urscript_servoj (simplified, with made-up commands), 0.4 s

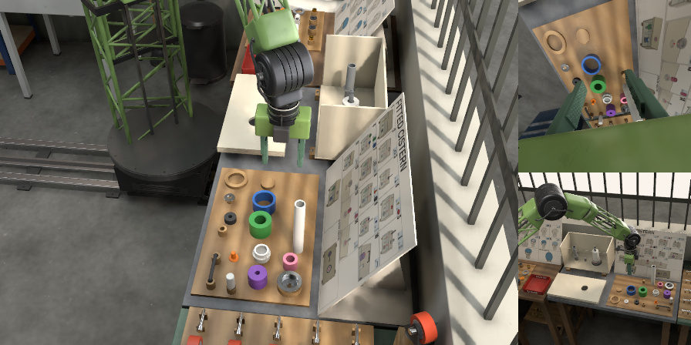R joints 9 57 80 0 44 -146, 1001 -144 963, 0 0 -100, 68 73 0, 66. Torso joints 783. Base. Camera 1702 -682 1819, -58 39 -71, 58 82 -2
servoj([0.1516, 0.9866, 1.3930, 0.0001, 0.7628, -2.5456])
rq_move(94)
set_torso([0.783])
set_base([0.000, 0.000, 0.0000])

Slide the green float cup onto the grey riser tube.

servoj([0.2196, 1.0826, 1.2757, -0.0001, 0.7829, -2.6140])
set_base([0.000, 0.000, -0.0001])
